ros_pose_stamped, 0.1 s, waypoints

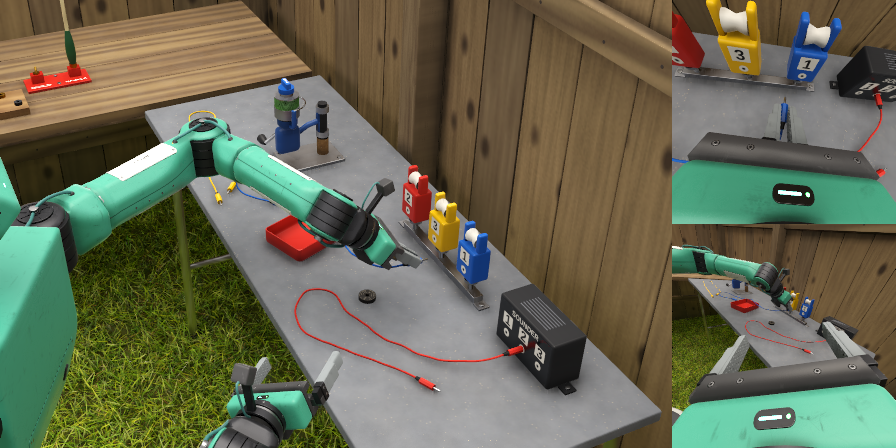R 537 -37 210, 31 95 -7, 89 -26 37, 110. L 715 373 98, 70 29 -65, 39 -92 1, 10. Base. Camera 633 -1029 1153, -3 82 -57, 100 4 0
right_pose: {position: {x: 0.5367, y: -0.0370, z: 0.2096}, orientation: {x: -0.499, y: -0.536, z: -0.617, w: 0.289}}
right_gripper: {position: 0.1100}
left_pose: {position: {x: 0.7151, y: 0.3730, z: 0.0975}, orientation: {x: -0.890, y: -0.181, z: -0.412, w: 0.079}}
left_gripper: {position: 0.0099}
base: {forward: 0.0000, left: 0.0000, turn_left: 0.000}

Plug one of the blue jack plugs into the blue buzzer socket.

right_pose: {position: {x: 0.5364, y: -0.0367, z: 0.2098}, orientation: {x: -0.498, y: -0.536, z: -0.617, w: 0.289}}
left_pose: {position: {x: 0.7455, y: 0.3501, z: 0.0791}, orientation: {x: -0.888, y: -0.187, z: -0.412, w: 0.082}}
left_gripper: {position: 0.0000}
base: {forward: -0.0004, left: -0.0001, turn_left: 0.000}
